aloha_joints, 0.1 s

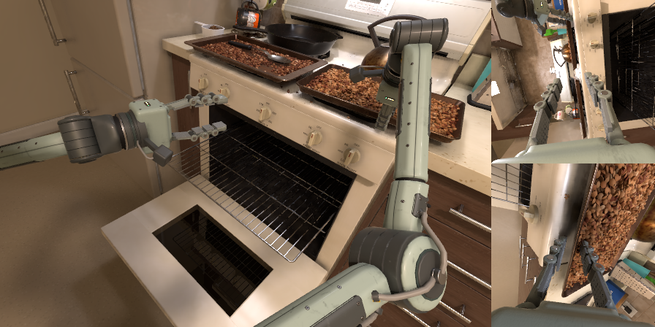R joints 80 66 -35 65 -134 95 -69, 606 -700 944, 45 -38 -81, 62 -52 59, 30. L joints 74 6 -72 102 -163 39 -30, 556 -300 957, 53 -85 -5, -9 0 -100, 48. Torso joints 193. Camera 78 -314 1220, 77 -9 -63, -5 -100 9
[1.300, 0.102, -1.256, 1.781, -2.838, 0.689, -0.531, 0.42, 1.390, 1.148, -0.608, 1.134, -2.335, 1.656, -1.205, 0.26, 0.193]

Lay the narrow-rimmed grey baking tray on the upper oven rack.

[1.300, 0.102, -1.257, 1.781, -2.837, 0.689, -0.531, 0.42, 1.386, 1.149, -0.608, 1.136, -2.333, 1.654, -1.203, 0.00, 0.193]
